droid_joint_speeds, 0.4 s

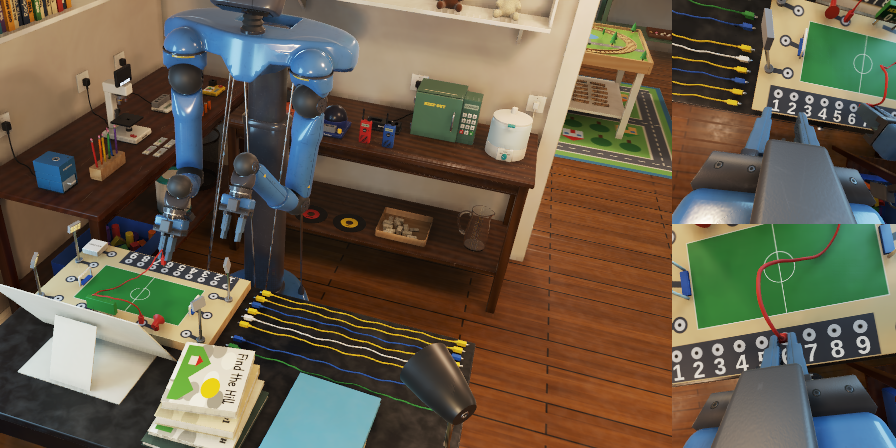R joints -21 -1 122 -11 -91 19, 496 -99 80, 53 0 -85, -1 -100 0, 12. L joints -25 1 140 -14 -110 17, 443 100 173, 54 0 -84, 0 -100 0, 35. Torso joints 597. Base. Camera 1941 767 1306, -82 -19 -55, -27 96 8

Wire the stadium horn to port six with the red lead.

[0.00, -0.01, 0.00, 0.00, 0.02, 0.00, 1.00, 0.01, -0.02, 0.01, 0.01, 0.02, 0.00, 0.63, 0.000, 0.000, 0.000, 0.000]
